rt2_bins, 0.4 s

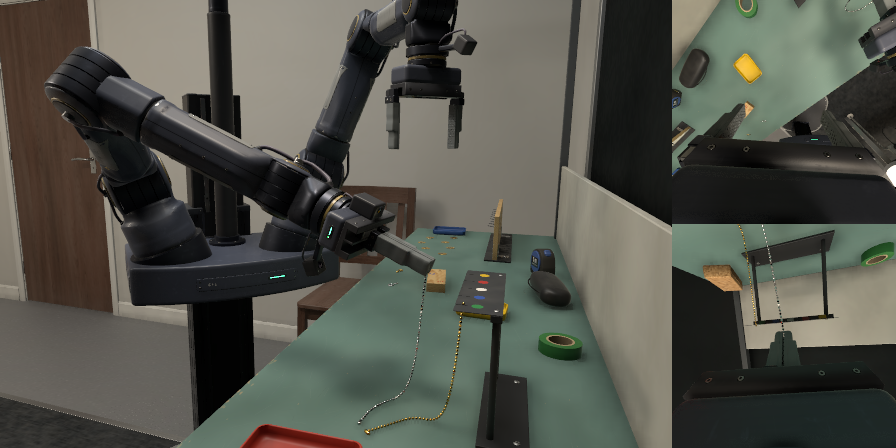R 667 90 176, 77 53 -36, -57 82 0, 1. L 458 235 323, 0 0 -100, 0 -100 0, 110. Camera 1156 -256 328, -89 42 -17, 42 91 0

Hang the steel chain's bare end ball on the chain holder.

0 142 139 120 142 106 158 255 128 127 128 128 128 128 0
